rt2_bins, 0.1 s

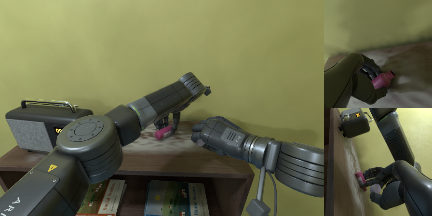R 477 -93 89, 74 21 -64, 26 79 55, 16, tips 16 31 124, 22 63 126, 5 61 126, -12 56 122, -28 58 109. L 643 -1 24, -4 5 -100, -80 -60 1, 27, tips 17 -24 124, 21 -66 126, 4 -66 125, -12 -64 122, -28 -62 109. Camera 107 2 366, 90 4 -42, 4 -100 0

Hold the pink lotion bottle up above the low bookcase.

0 128 128 128 128 128 128 252 128 128 128 128 128 128 128 128 128 128 128 128 128 128 128 128 128 128 128 128 128 223 128 128 128 128 128 128 128 128 128 128 128 128 128 128 128
